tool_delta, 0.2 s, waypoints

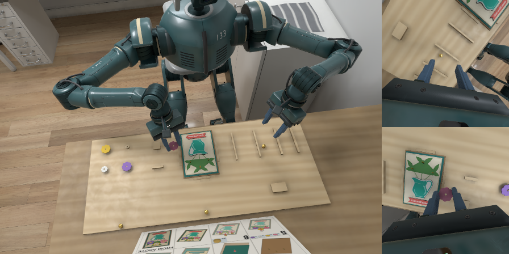R -103 776 386, 15 95 -27, -88 0 -48, 31. L 231 745 425, -27 95 -15, -48 0 88, 51. Base. Camera 851, -5 86 50, 100 5 0

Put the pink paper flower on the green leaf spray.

R529458510500501500489 L500500500 B500500500
